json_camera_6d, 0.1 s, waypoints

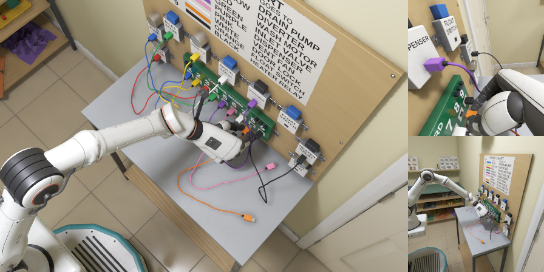R 127 -15 1353, 49 -21 84, 66 72 -20, 2, tips 20 51 177, 22 84 179, 9 64 88, -15 61 79, -31 60 72. Base. Camera 1368, -1 -38 -92
{"arm": {"position": [0.127, -0.015, 1.353], "rotation": [0.566, -0.659, -0.496, 0.661, 0.722, -0.204], "gripper": 0.002, "thumb": [0.020, 0.051, 0.177], "index": [0.022, 0.084, 0.179], "middle": [0.009, 0.064, 0.088], "ring": [-0.015, 0.061, 0.079], "little": [-0.031, 0.060, 0.072]}, "base": [0.000, 0.000, 0.000]}

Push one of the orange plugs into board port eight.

{"arm": {"position": [0.132, -0.019, 1.355], "rotation": [0.564, -0.660, -0.496, 0.662, 0.721, -0.208], "gripper": 0.000, "thumb": [0.022, 0.066, 0.173], "index": [0.024, 0.069, 0.175], "middle": [0.009, 0.064, 0.088], "ring": [-0.015, 0.062, 0.079], "little": [-0.030, 0.059, 0.073]}, "base": [0.000, 0.000, 0.000]}
